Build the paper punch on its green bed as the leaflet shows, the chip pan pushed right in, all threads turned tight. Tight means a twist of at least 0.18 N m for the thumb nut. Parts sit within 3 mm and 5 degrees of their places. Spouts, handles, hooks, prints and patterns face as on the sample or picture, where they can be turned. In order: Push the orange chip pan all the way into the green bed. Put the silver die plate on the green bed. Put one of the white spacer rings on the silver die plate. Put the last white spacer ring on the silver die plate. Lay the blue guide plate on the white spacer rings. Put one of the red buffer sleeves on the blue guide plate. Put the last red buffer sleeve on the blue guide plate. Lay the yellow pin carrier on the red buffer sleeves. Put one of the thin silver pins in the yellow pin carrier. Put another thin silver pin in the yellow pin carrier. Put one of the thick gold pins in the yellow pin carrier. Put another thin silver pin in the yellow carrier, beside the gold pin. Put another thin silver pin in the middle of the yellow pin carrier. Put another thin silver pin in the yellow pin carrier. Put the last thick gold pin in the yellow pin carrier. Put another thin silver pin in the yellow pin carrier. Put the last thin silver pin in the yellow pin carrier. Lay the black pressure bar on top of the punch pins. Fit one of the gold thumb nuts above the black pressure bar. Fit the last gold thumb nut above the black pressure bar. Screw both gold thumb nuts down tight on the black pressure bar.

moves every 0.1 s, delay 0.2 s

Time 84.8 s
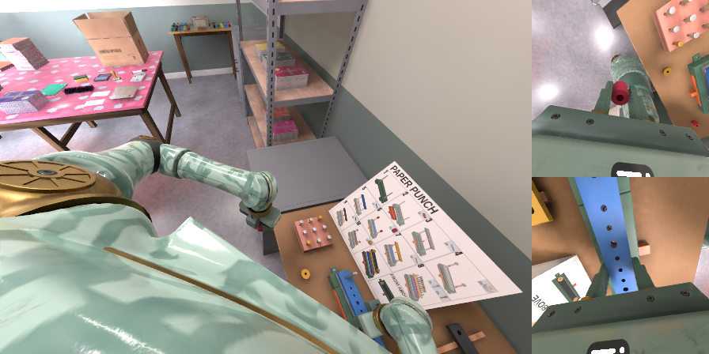C552 R578685250499600500403499477051e573614180 L497645309501600500585500447027e427582330

hold
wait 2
R499489499
R495479499500499500503
R484475498500494500500e492500494
R471479497500488500500
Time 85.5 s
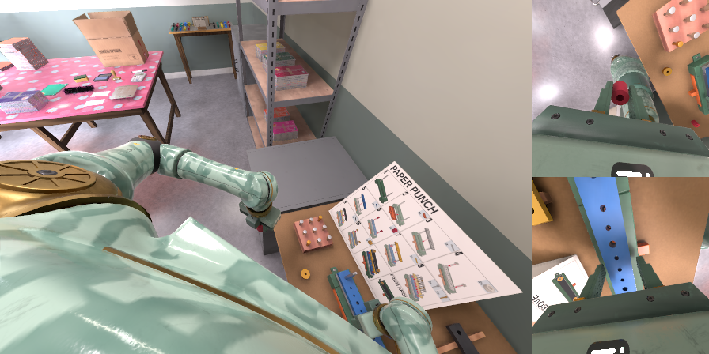C552 R577684250499600500403500477055e573614179 L497644309501600500585500447027e427582330

R462491496500484500500
R460504496500483500500
R463516496500484501500
R470523496500485501500
R479522497500488500500
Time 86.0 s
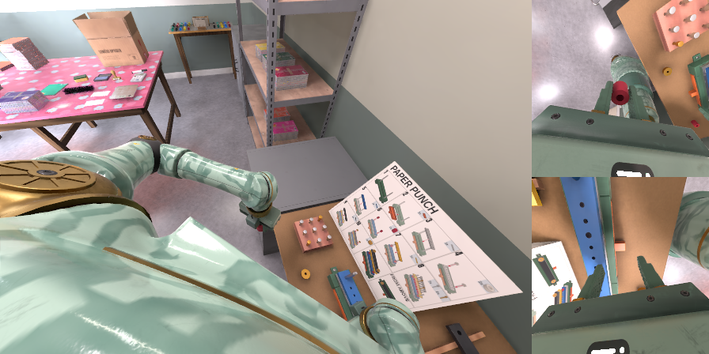C552 R563676248500600501410500457058e568614176 L497644309501600500585500447027e427582330

R487515498500492500500
R493507499500496500500
hold
hold
hold
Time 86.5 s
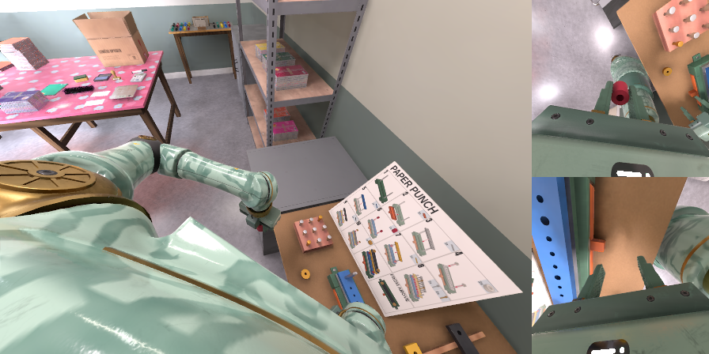C552 R553685247499600500419499441058e567615178 L497644309501600500585500447027e427582330

B500500497
B500500490
B500500478
B500501466
B500501455
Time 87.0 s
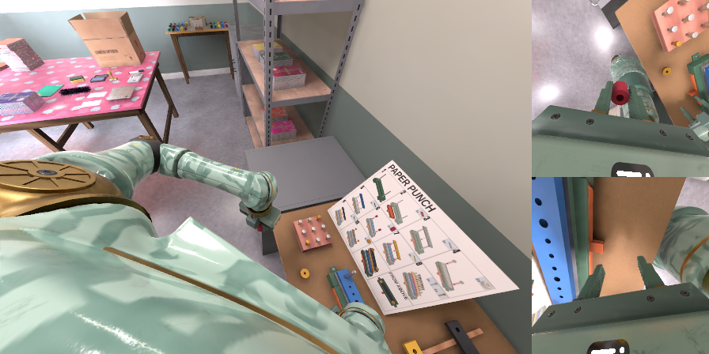C552 R553685247499600500419500441058e568615178 L497644309501600500585500447027e427582329

B500501446
B499501437
B499501430
B500501425
B500502421
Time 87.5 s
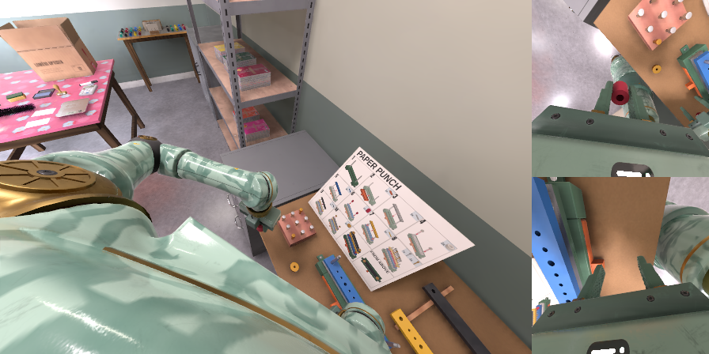C552 R553685247499600500419499441058e569615179 L497644309500600500585500447027e425582328

B500502420
B499502419
B499501422
B500501424
B500501431
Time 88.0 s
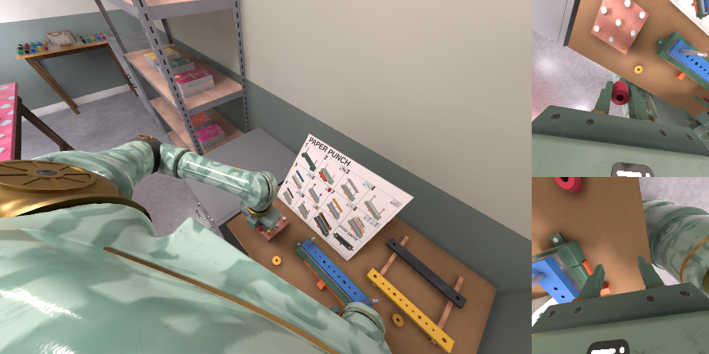C552 R553685247499600500419499441058e569615180 L497645309500600500585500447027e425582327

B500501437
B500501447
B500501456
B499501465
B500501477
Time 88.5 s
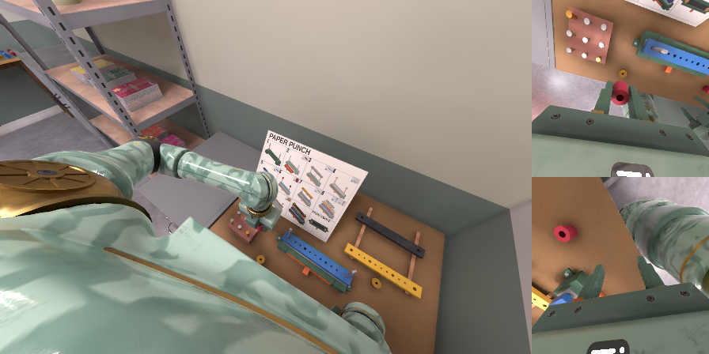C552 R553685247499600500419500441058e568615179 L497644309500600500585500447027e426582328

B500500489
hold
hold
hold
hold
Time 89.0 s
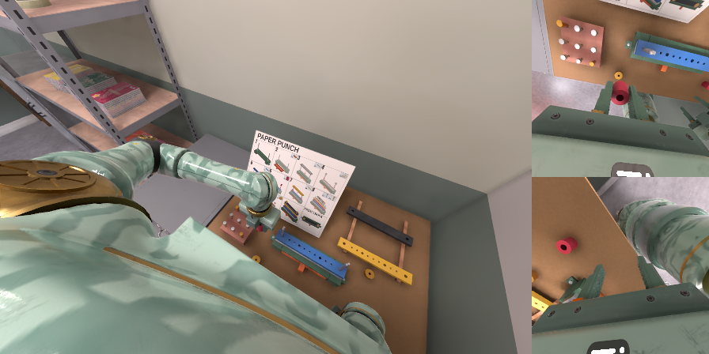C552 R553685247499600500419500441058e567615177 L497644309500600500585500447027e427582329

Re494501499
Re488501498
hold
hold
hold
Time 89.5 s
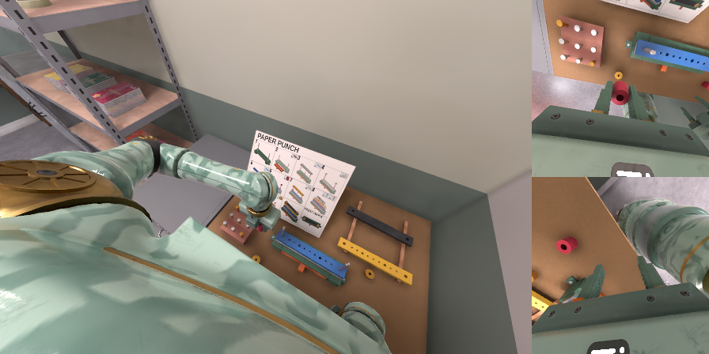C552 R553685247499600500419499441058e565615177 L497644309500600500585500447027e427582330

hold
R511500503500496500500
R523501505500492500500
R535502508500488500500
R543502510500485500500
R547502511500483500500
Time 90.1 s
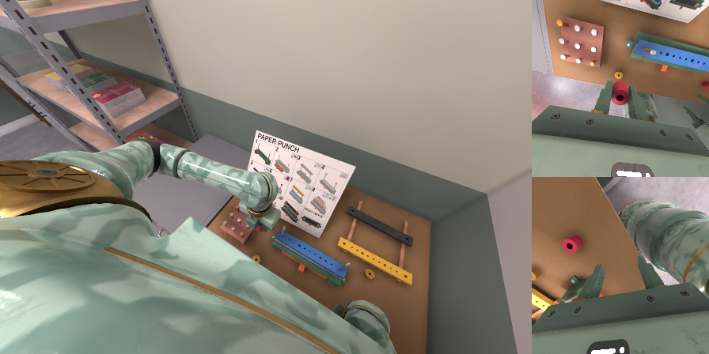C552 R556686248499600500421500438058e568615178 L497645309501600500585500447027e428582330

R545503510500483500500
R533510507500486500500
R518517504500489500500
R506521501
R501521500
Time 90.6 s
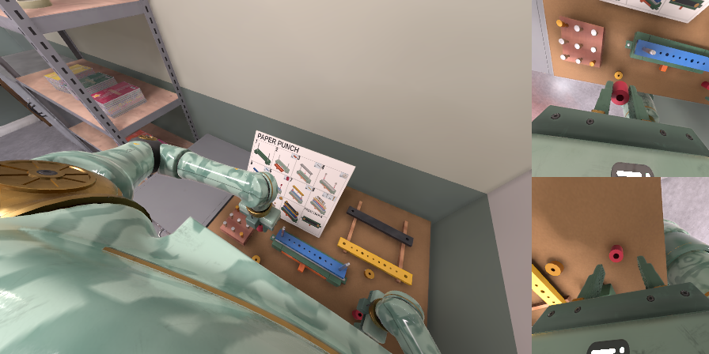C552 R578689253499600500443499418058e584612184 L497645309501600500585500447027e427582330

R499519500
R500516500
R500509500500500500500
hold
hold
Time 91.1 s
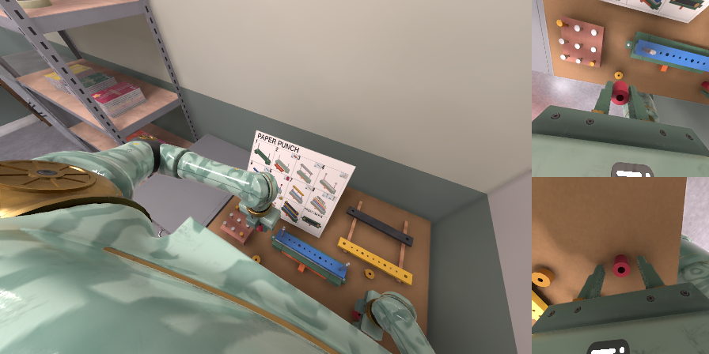C552 R580699253499600500447499415058e583613188 L497644309501600500585500447027e427582330

R499500499
R500500499500500500461
hold
hold
hold
hold
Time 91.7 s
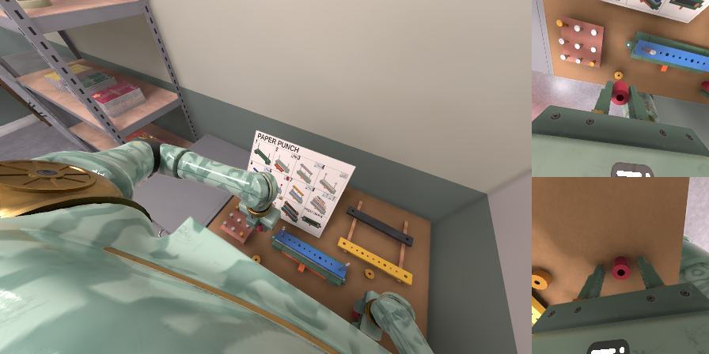C552 R580700253499600500448499415058e583613189 L497645309501600500585500447027e427582330

hold
hold
hold
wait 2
R499500500e492503499
Re483506497
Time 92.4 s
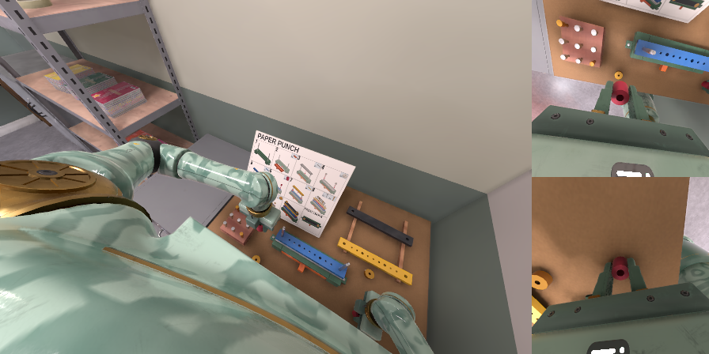C552 R580700253499600500448499415026e583613189 L497645309501600500585500447027e427582330

R499500500e477508497
Re477507498
hold
hold
hold
